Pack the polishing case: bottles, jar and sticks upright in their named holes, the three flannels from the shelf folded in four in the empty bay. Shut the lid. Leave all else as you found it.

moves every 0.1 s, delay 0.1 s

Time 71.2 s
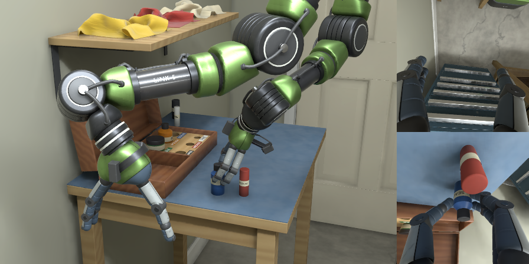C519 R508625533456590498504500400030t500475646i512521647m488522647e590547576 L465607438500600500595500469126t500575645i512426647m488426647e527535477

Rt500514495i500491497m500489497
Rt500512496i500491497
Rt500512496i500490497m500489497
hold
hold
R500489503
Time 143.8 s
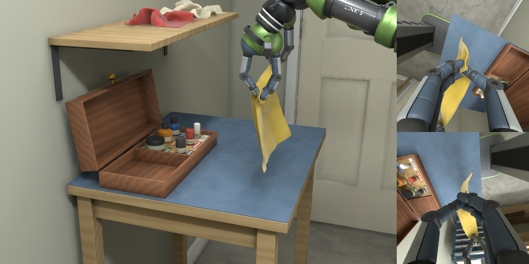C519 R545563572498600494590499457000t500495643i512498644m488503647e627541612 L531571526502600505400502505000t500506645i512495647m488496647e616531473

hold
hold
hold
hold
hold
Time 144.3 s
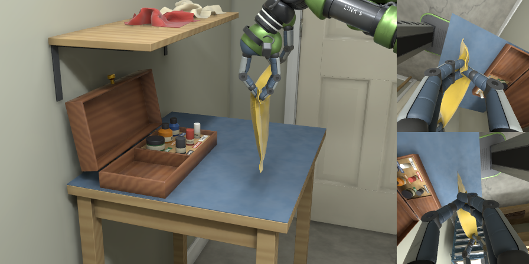C519 R545563572498600494590499457000t500495643i512498644m488503647e627541612 L530571526502600505400502505000t500506645i512495647m488496647e616531474

hold
hold
hold
hold
hold
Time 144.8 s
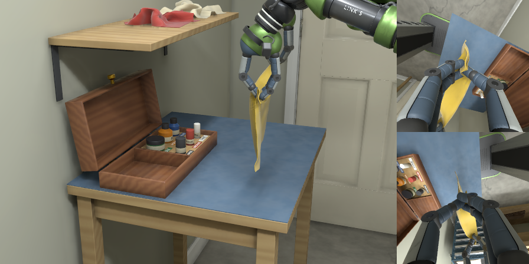C519 R545563572498600494590499457000t500495643i512498644m488503647e627541612 L530571526502600505400502505000t500506645i512495647m488496647e616531474

hold
hold
hold
hold
hold
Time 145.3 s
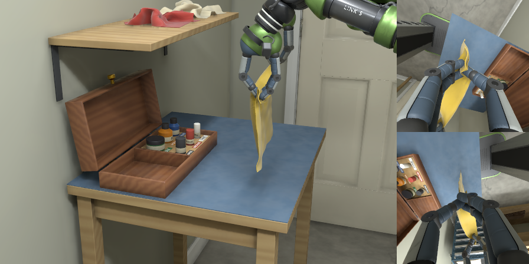C519 R545563572498600494590499457000t500495643i512498644m488503647e627541612 L530571526502600505400502505000t500506645i512495647m488496647e616531474

hold
hold
hold
hold
hold
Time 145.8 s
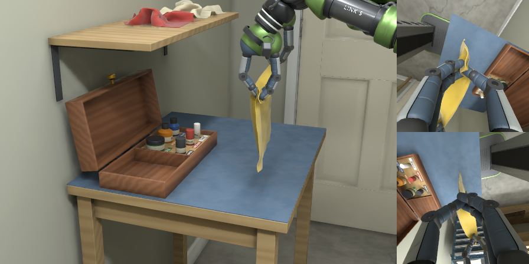C519 R545563572498600494590499457000t500495643i512498644m488503647e627541612 L530571526502600505400502505000t500506645i512495647m488496647e616531474

hold
hold
hold
hold
hold
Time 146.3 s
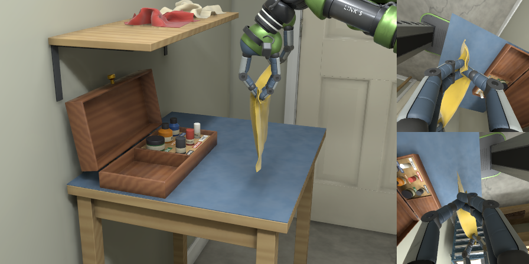C519 R545563572498600494590499457000t500495643i512498644m488503647e627541612 L530571526502600505400502505000t500506645i512495647m488496647e616531474

hold
hold
hold
hold
hold
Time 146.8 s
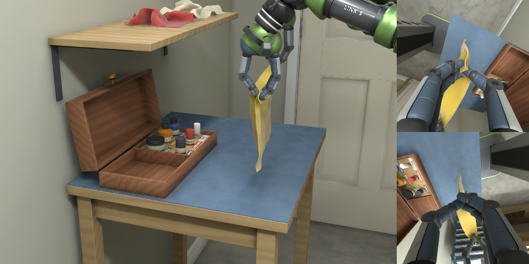C519 R545563572498600494590499457000t500495643i512498644m488503647e627541612 L530571526502600505400502505000t500506645i512495647m488496647e616531474

hold
hold
hold
hold
hold
hold
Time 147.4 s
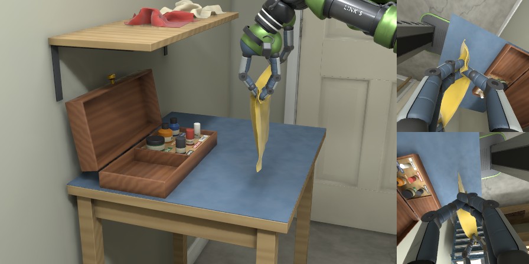C519 R545563572498600494590499457000t500495643i512498644m488503647e627541612 L530571526502600505400502505000t500506645i512495647m488496647e616531474

hold
hold
R505504499 L504504499
R509508498 L508509497
R515513496501500500500 L514515496
R519516494 L518519495
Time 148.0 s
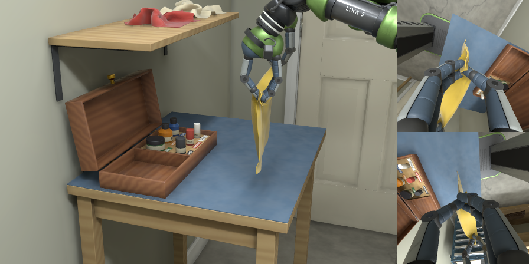C519 R547565571498600495590500457000t500495643i512498644m488503647e629540614 L532573525502600505400502505000t500506645i512495647m488496647e618530471

R521519494 L519521495
R520519493 L520522494
R518521494 L519522494
R514521496 L517522495
R503521500 L507522498
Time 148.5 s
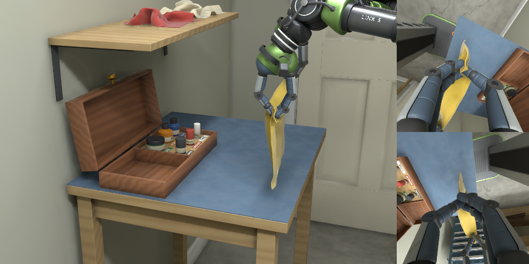C519 R555574568498600496590500457000t500495643i512498644m488503647e633538621 L540583523502600505400502505000t500506645i512495647m488496647e622524462

R491518503 L497522502
R482516506 L486519506
R478515508499500500500 L479516508
R476514509 L476515508
R476514509 L475514508
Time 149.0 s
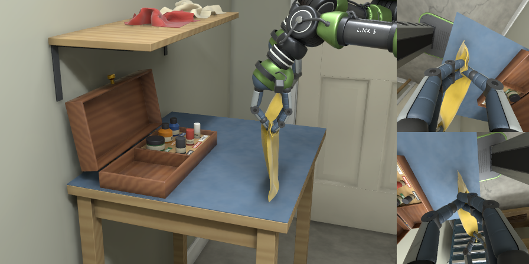C519 R549581571498600495590499457000t500495643i512498644m488503647e633539618 L535591525502600505400502505000t500506645i512495647m488496647e619528468

R477514508 L476514508
R478515508 L477515508
R479517507 L478517508
R480519507 L479518507
R481519507 L480519507
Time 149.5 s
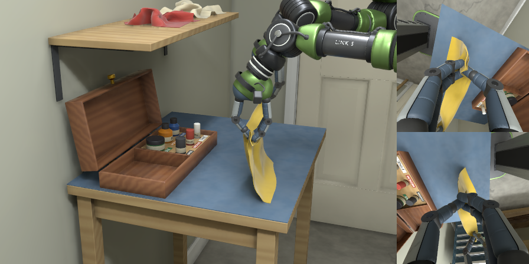C519 R539588574498600495590499457000t500495643i512498644m488503647e630540612 L525598528502600505400502505000t500506645i512495647m488496647e613533477

R482520507 L481520507
R482520507 L481521507
R482520506 L481521507
R482520506 L481520507
R482520506 L481520507
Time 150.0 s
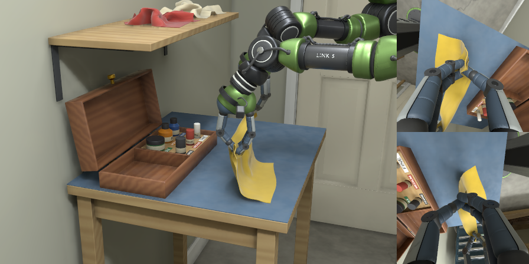C519 R531597576498600495590499457000t500495643i512498644m488503647e625541609 L516607531502600505400502505000t500506645i512495647m488496647e606537483

R481520507 L481520506
R482520507 L482521506
R482519507 L481521507
R483519506 L482520507
R483518506 L483519506
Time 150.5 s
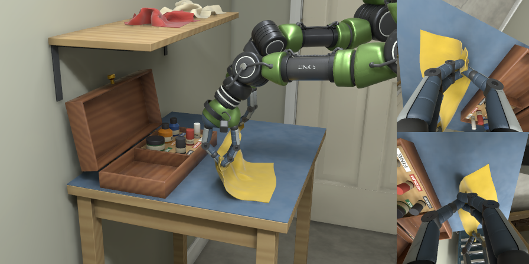C519 R522606579498600495590499457000t500495643i512498644m488503647e619542605 L508617534502600505400502505000t500506645i512495647m488496647e597540489

R485517505 L485517505
R488514505 L487514504
R491511504 L490511503
R495506502
L498502501
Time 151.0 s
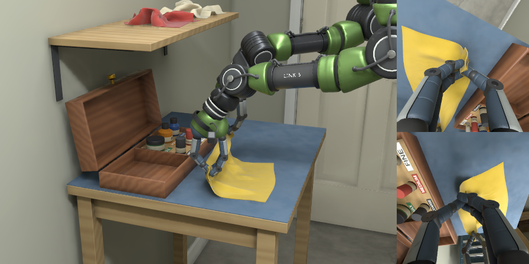C519 R517612581498600495590499457000t500495643i512498644m488503647e614542604 L502623536502600505400502505000t500506645i512495647m488496647e591541493

hold
hold
hold
hold
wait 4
R507500499501498500500 L506498499499501501500
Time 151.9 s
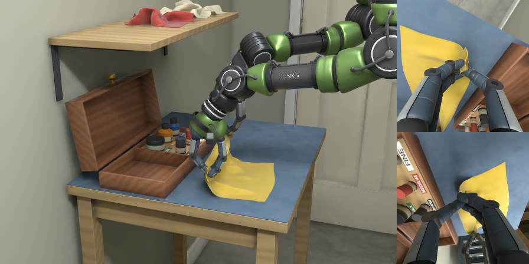C519 R516612581498600495590499457000t500495643i512498644m488503647e614542603 L502623536502600505400502505000t500506645i512495647m488496647e591541493

R514501498502496499500 L511497498498502501500
R519501497503495499500 L514495497497503501500
R520501496503495499500 L515495496497503501500
R520502496503494500500 L515495496497503501500
R520503497502494499500 L515496496498503501500
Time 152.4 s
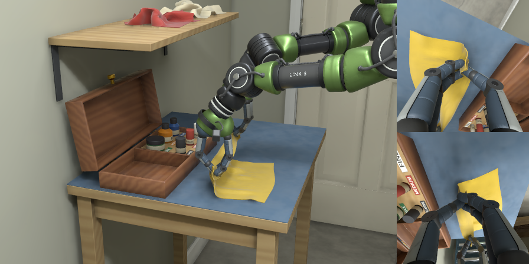C519 R523613580499600499593500463000t500495643i512498644m488503647e619542605 L507621535501600502400500509000t500506645i512495647m488496647e595540490

R520507497 L515499496
R519512497 L515503496
R519516497 L515506497
R519517497 L515507497
R519518497 L515507496
